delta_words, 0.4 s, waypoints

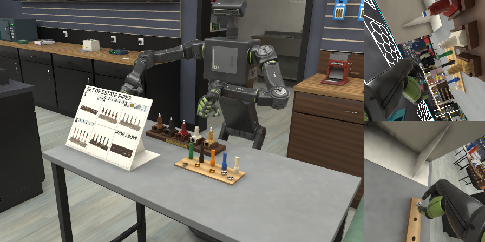R -329 585 1647, -1 100 1, -78 0 -63, 10, tips 15 29 124, 15 64 125, 6 44 74, -10 40 66, -21 39 60. L 134 476 1394, 31 33 -89, 94 5 34, 9, tips 17 -30 107, 18 -64 108, 7 -44 74, -10 -40 66, -22 -39 60. Base. Camera 642, 0 34 94, 100 -1 0

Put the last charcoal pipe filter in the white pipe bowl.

R left 1 down 16 near 1 tipnear 1 close 7t500504499i500498500m500500500r500500500l500500500 L right 0 tipaway 0 open 1t500501501i500500499m500500500r500499499l501499499 B500500500
